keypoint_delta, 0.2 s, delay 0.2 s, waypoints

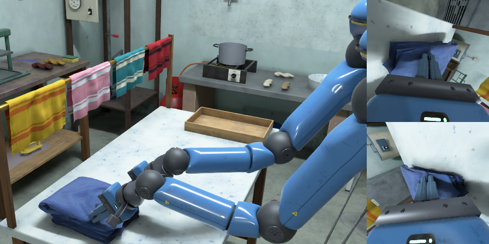R -151 700 1069, -70 66 26, 60 75 -29, 5. L -212 699 945, -69 66 29, -61 -75 25, 7. Base. Camera 759, 2 39 92, 100 -5 0

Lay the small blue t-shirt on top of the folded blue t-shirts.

R498495502510515494507506496 L498494499513516497509507498 B500500500
